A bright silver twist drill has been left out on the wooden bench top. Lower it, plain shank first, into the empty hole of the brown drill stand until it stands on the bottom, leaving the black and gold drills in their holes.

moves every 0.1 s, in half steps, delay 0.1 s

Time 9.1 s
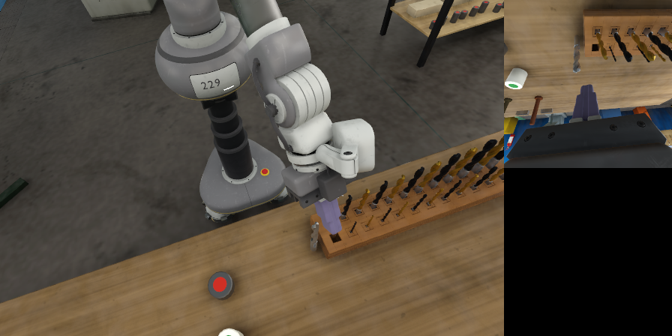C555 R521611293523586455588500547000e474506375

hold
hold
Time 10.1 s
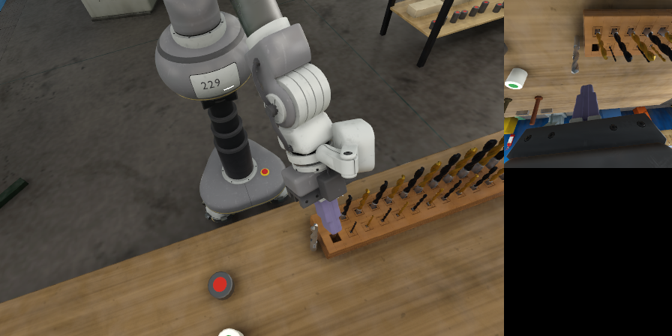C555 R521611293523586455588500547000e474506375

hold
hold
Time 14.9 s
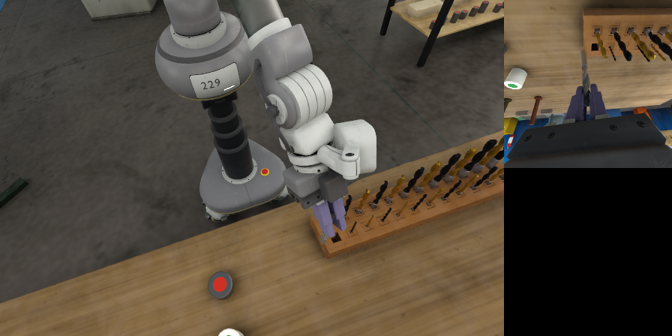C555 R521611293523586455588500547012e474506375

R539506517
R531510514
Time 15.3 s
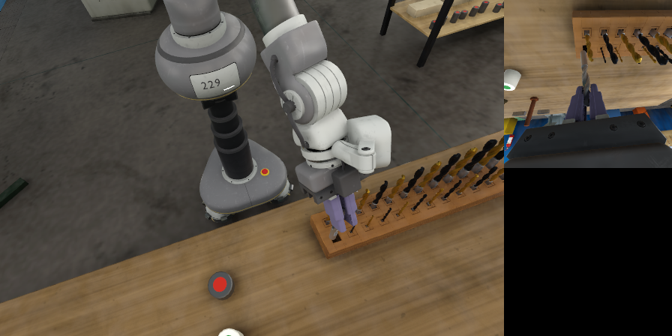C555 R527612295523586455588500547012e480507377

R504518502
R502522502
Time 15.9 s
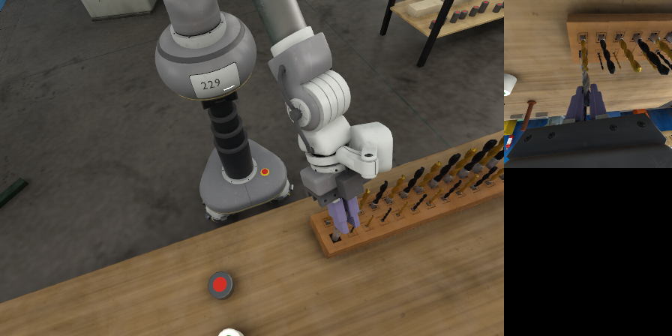C555 R528616296523586455588500547012e481510376

R500536500
R500530500
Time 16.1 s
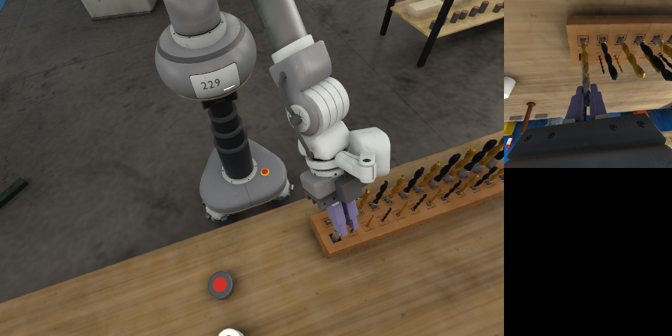C555 R528620295523586455588500547012e482513375

R498524500
hold
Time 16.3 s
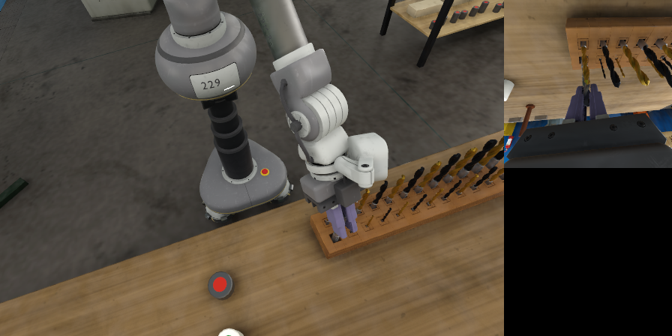C555 R528622295523586455588500547012e483513375

R498508502
hold
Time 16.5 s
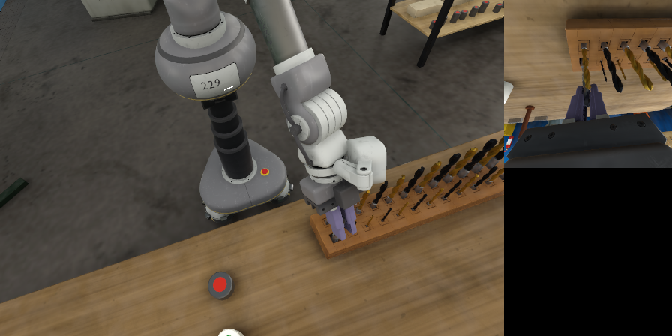C555 R528623295523586455588500547012e483514374

hold
R500504502500500500516
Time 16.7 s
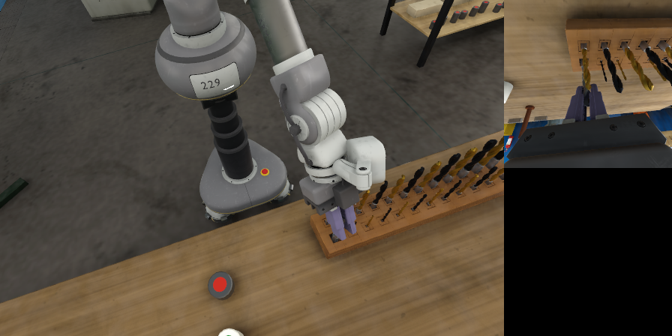C555 R528623295524586455588500547012e483514374

hold
hold
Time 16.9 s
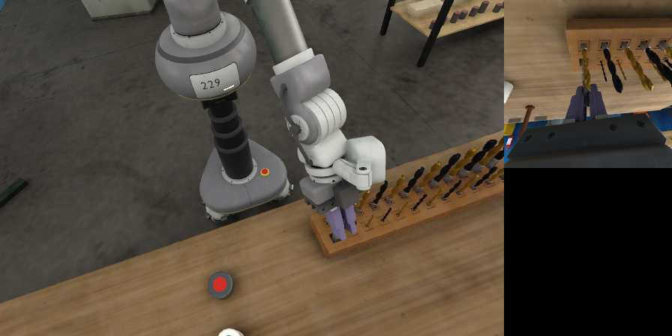C555 R528623295524586455588500547012e483514374

hold
hold
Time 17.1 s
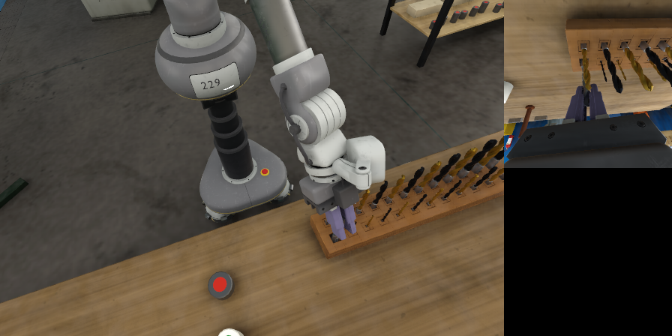C555 R528623295524586455588500547013e483514375

R500502500
R498496502
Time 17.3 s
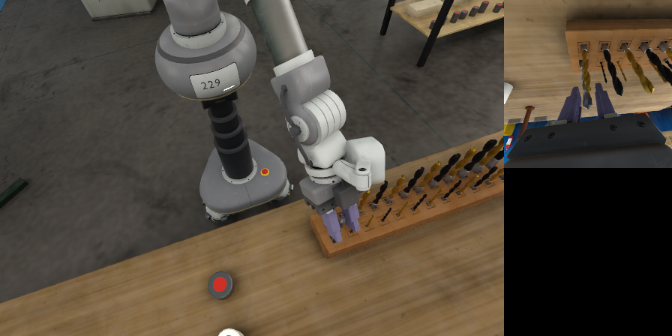C555 R528624296524586455588500547028e483515374

R496482506
R493464513500500500504
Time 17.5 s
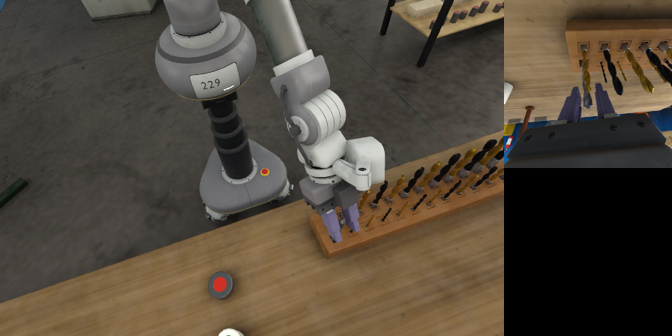C555 R528624296524586455588500547028e483515374

R487438523
R482416533502500500532
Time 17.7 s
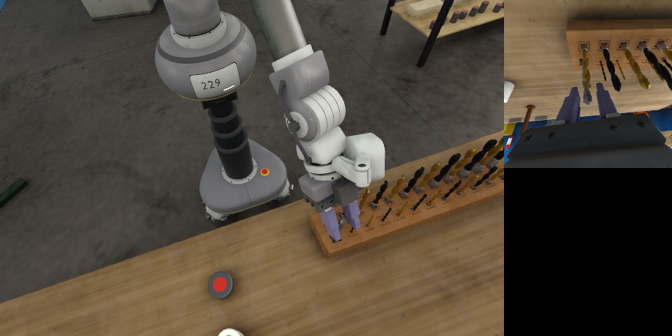C555 R527620297524586455588500547032e482511376

R477402546502500502500
R472394554504500502532
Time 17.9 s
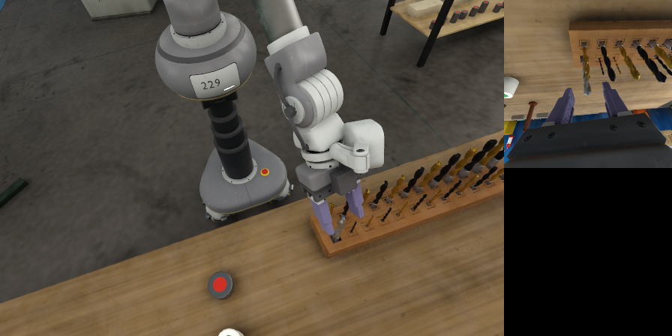C555 R526615299524586455588500547063e481508377

R472400558506500504500
R472410554506500504509
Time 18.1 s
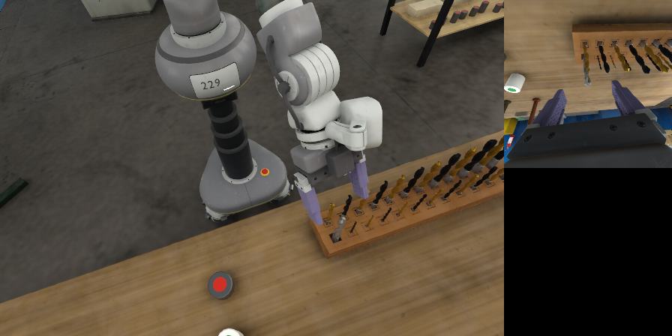C555 R524605304523587456588500547085e477497383

R477430544
R482448533
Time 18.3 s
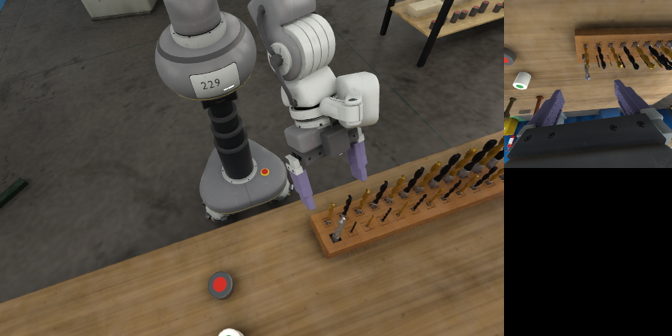C555 R522600307523587457588500547094e476495385

R489468521
hold
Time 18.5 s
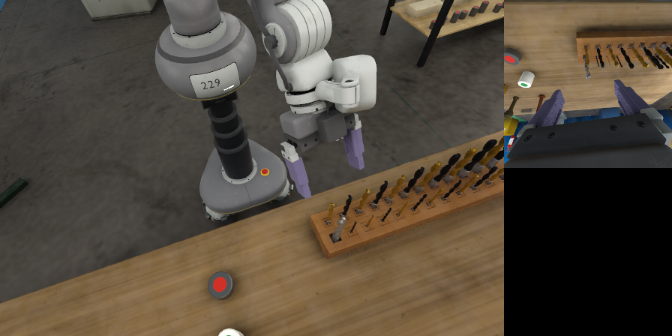C555 R521597309522588457588500547094e474491388

hold
hold
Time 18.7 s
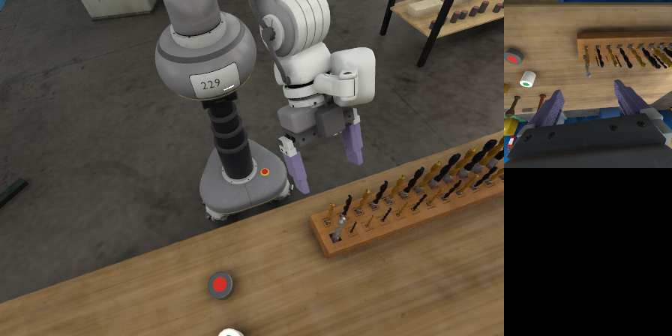C555 R520595310522588458588500547094e473489390

hold
hold
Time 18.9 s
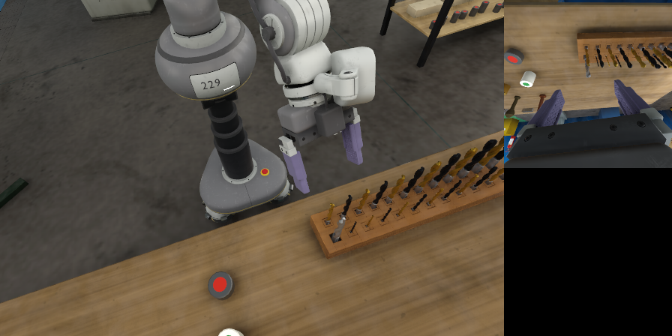C555 R520595310522588458588500547094e473489390

hold
hold
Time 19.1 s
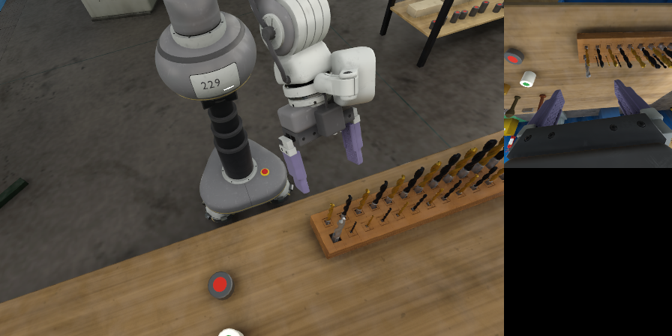C555 R520595310522588458588500547094e473489390

hold
hold
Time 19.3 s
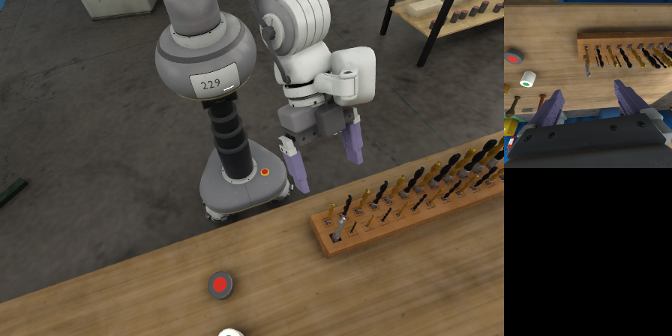C555 R520595310522588458588500547094e473489390

hold
hold
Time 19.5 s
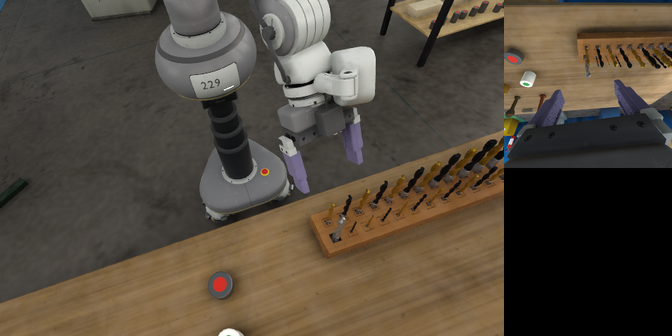C555 R520595310522588458588500547094e473489390

done
